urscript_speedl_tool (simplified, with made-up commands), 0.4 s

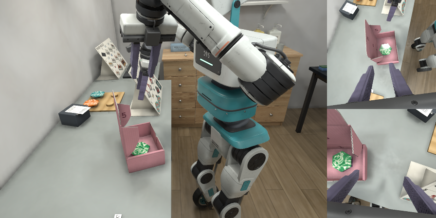R -130 415 939, -27 96 -4, -16 0 99, 111. L -70 202 595, -22 90 37, 94 9 34, 38. Base. Camera 625, -2 48 88, 100 4 0

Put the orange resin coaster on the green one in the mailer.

right: speedl(in_tool([0.147, 0.077, -0.014, -0.13, 0.06, 0.44]), a=5)
right: rq_move(33)
left: speedl(in_tool([0.000, 0.000, 0.000, 0.00, 0.00, 0.00]), a=5)
left: rq_move(179)
set_base([0.000, 0.000, 0.000])
